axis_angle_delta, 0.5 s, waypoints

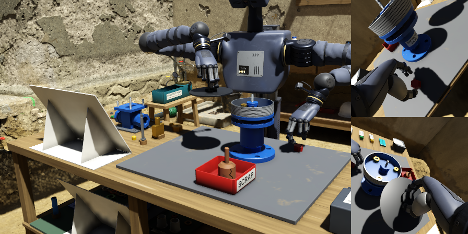R 523 -16 256, 0 0 -100, 80 61 0, 33, tips 15 23 124, 24 71 125, 5 72 125, -10 43 56, -22 41 51. L 418 280 60, 0 0 -100, -86 52 0, 46, tips 15 -16 124, 23 -77 126, 7 -77 125, -9 -40 66, -21 -39 59. Camera 1776 532 536, -84 -47 -27, -48 88 -5

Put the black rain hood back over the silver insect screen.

right position: -0.3 13.6 2.6; rotation: 0.03 -0.02 -1.00 7.4; gripper: 1.9; thumb: 0.2 2.5 -0.7; index: -0.2 -1.2 -0.3; middle: 0.0 -1.4 -0.4; ring: 0.0 0.0 0.0; little: 0.0 0.0 0.0
left position: 0.0 0.0 0.0; rotation: -0.97 0.19 -0.14 0.1; gripper: 4.6; thumb: 0.0 0.0 0.0; index: 0.0 0.0 0.0; middle: 0.0 0.0 0.0; ring: 0.0 0.0 0.0; little: 0.0 0.0 -0.1
